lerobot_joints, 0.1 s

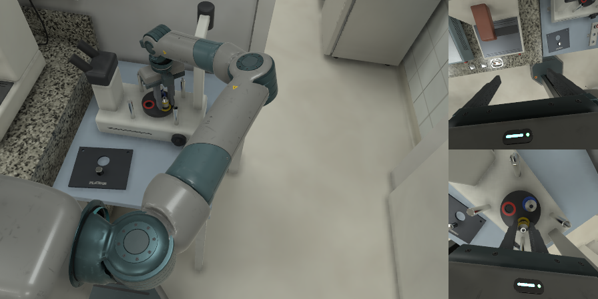R joints 94 24 -109 85 -85 73 -159, 669 -116 122, 0 0 -100, 64 -77 0, 31. L joints -1 129 29 119 137 -91 40, 378 362 511, 0 0 -100, 0 -100 0, 128. Torso joints 722. Base. Camera -90 -351 1032, 56 1 -83, 14 -99 8
{"right_j1.pos": 94.3, "right_j2.pos": 23.5, "right_j3.pos": -108.9, "right_j4.pos": 85.2, "right_j5.pos": -84.8, "right_j6.pos": 73.0, "right_j7.pos": -159.3, "right_grip.pos": 24, "left_j1.pos": -0.5, "left_j2.pos": 129.3, "left_j3.pos": 29.2, "left_j4.pos": 118.8, "left_j5.pos": 137.2, "left_j6.pos": -90.9, "left_j7.pos": 40.2, "left_grip.pos": 100, "t1.pos": 722.1, "forward.pos": 0.0, "left.pos": 0.0, "turn_left.pos": 0.0}

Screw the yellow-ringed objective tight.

{"right_j1.pos": 94.4, "right_j2.pos": 23.4, "right_j3.pos": -109.1, "right_j4.pos": 85.1, "right_j5.pos": -84.7, "right_j6.pos": 72.9, "right_j7.pos": -153.8, "right_grip.pos": 24, "left_j1.pos": -0.5, "left_j2.pos": 129.3, "left_j3.pos": 29.2, "left_j4.pos": 118.8, "left_j5.pos": 137.2, "left_j6.pos": -90.9, "left_j7.pos": 40.2, "left_grip.pos": 100, "t1.pos": 722.1, "forward.pos": 0.0, "left.pos": 0.0, "turn_left.pos": 0.0}
